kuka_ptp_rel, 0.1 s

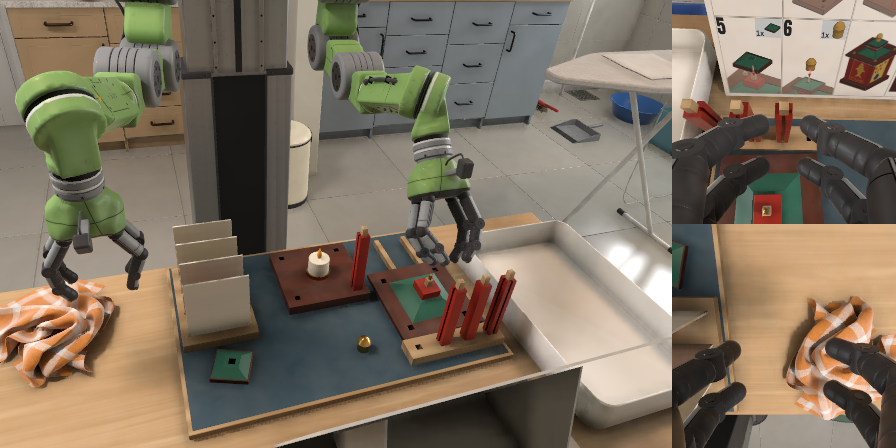R joints 14 15 76 20 124 142 -161, 577 -322 153, 0 0 -100, 2 -100 0, 62, tips 18 -39 147, 18 39 147, -18 39 146, -18 -39 147. L joints -2 -12 89 35 24 -85 117, 678 179 178, 64 0 -77, 0 -100 0, 22, tips 19 19 147, 18 -19 147, -18 -19 147, -18 19 147. Torso joints 671. Base. Camera 1200 -234 679, -75 31 -59, 33 94 8

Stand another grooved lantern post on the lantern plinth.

R: GRIP(62.5)
L: PTP_REL {A1 0.00, A2 1.35, A3 -1.52, A4 -0.73, A5 -0.43, A6 1.13, A7 -0.41}
L: GRIP(21.7)
